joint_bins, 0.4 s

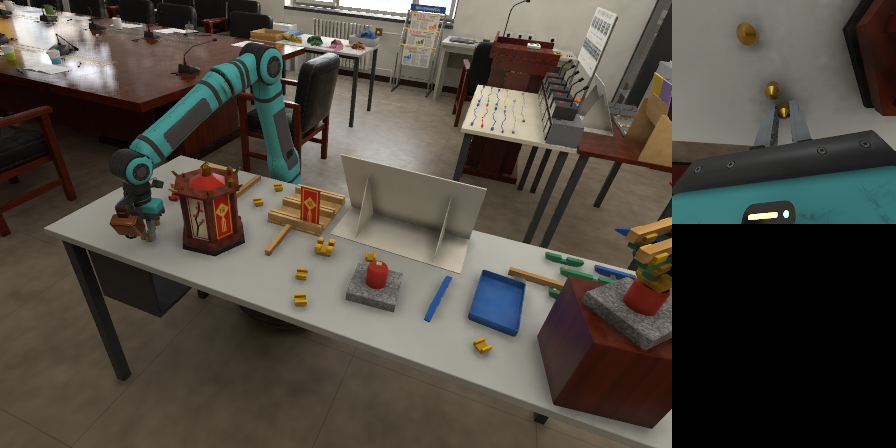R joints 31 9 106 0 65 -31, 631 -335 802, 0 0 -100, 0 100 0, 17. Camera 1557 223 1518, -83 0 -56, -5 100 7

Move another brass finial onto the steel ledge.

128 128 128 128 127 128 73
